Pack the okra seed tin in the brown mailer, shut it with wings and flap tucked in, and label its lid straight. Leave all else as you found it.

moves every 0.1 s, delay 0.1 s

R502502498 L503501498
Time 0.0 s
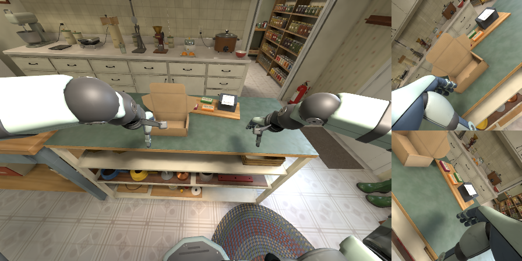C545 R559602339500600499491501600081t513490603i518589604m503590605r489590602e613539265 L460587325501600499508499400081t513510603i518411604m503410605r489410602e419521260

R516499506500506500500t500503501i500497501m500496500r500496500
R534499514500516500500t500505501i500495501m500495500r500495500
R547499520501522501500m500495500r500495500
R551499521501524500500t500505500i500495500m500495500r500495500
R551500521500524500500t500503500i500497500m500499500r500495500
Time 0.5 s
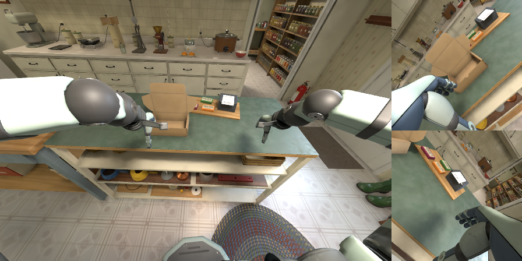C545 R572602344500600499514501599077t513495604i518584605m503585605r490585602e613539266 L460587325501600499508499400081t513510603i518411604m503410605r489410602e419521260

R550499521500525500500t500513502i500493501m500497500r500497500
R550499521501524500500t500502500i500499500
R550499521501524500500t500507500i500497500
R550500521501524500500t500515499i500492500m500495500e474492525
R549500520500524500500t500497500i500501500m500499500e472495528
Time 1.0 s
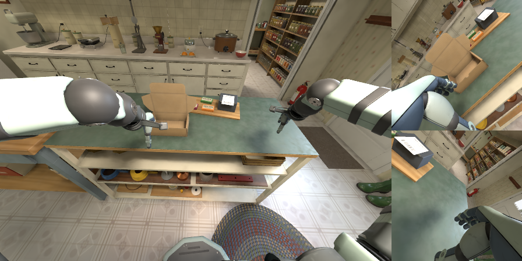C545 R597601355500600500555500584064t513503605i518578606m503581605r490581602e609539271 L460587325501600499508499400081t513510603i518411604m503410605r489410602e419521260

R536501515500518500500
R518500508t500489499
R505500502501502500500t500495499
R502500499
hold
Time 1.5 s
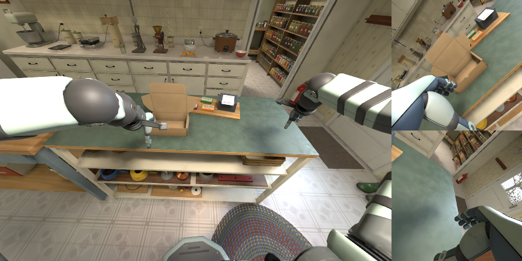C545 R609601360500600500571500571068t513499605i518580606m503580605r490581602e604540278 L459587324501600499508499400081t513510603i518411604m503410605r489410602e419521260

B503500504
B511499515
B521497530
B532496545
B541496557
